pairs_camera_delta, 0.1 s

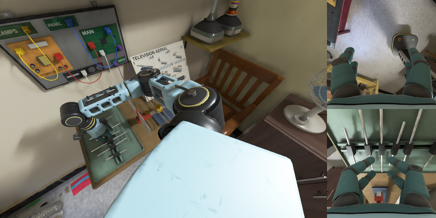R -279 131 589, 18 51 84, -58 -64 51, 27, tips 18 -22 131, 19 21 131, -19 21 131, -19 -21 131. L -409 482 7, 0 62 79, 41 -72 56, 112, tips 19 66 131, 19 -66 131, -19 -66 131, -19 66 131. Base. Head -66 52. Camera 1415, 0 -62 -79

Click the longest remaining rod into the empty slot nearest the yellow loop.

R: position x=+0 y=+2 z=+2 rotation rx=-0.1 ry=-0.3 rz=+0.1 grip=-1 thumb thumb_x=+0 thumb_y=+0 thumb_z=+0 index index_x=+0 index_y=+1 index_z=+0 middle middle_x=+0 middle_y=+0 middle_z=+0 ring ring_x=+0 ring_y=+0 ring_z=+0 | L: position x=+0 y=+0 z=+0 rotation rx=+0.0 ry=+0.0 rz=+0.0 | base forward=+0 left=+0 turn_left=+0.0
